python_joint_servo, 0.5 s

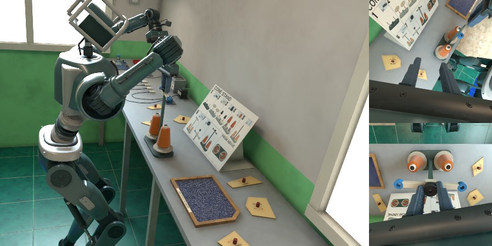R joints 138 20 -111 103 -47 80 59, 367 -40 305, 0 0 -100, -21 98 0, 24. L joints 116 61 -79 103 -55 86 -17, 419 191 393, 18 -54 -82, -94 -34 2, 38. Torso joints 360. Base. Camera -185 -1490 861, 38 82 -42, 92 -36 13
right.servo_j([2.406, 0.343, -1.946, 1.801, -0.813, 1.398, 1.023])
right.gripper.move(0.024)
left.servo_j([2.018, 1.060, -1.372, 1.805, -0.967, 1.505, -0.302])
left.gripper.move(0.038)
torso.move(0.360)
base.move(0.000, 0.000, 0.000)

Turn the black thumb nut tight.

right.servo_j([2.585, 0.256, -2.159, 1.804, -0.625, 1.267, 1.986])
right.gripper.move(0.000)
left.servo_j([2.016, 1.062, -1.373, 1.808, -0.968, 1.503, -0.302])
torso.move(0.361)
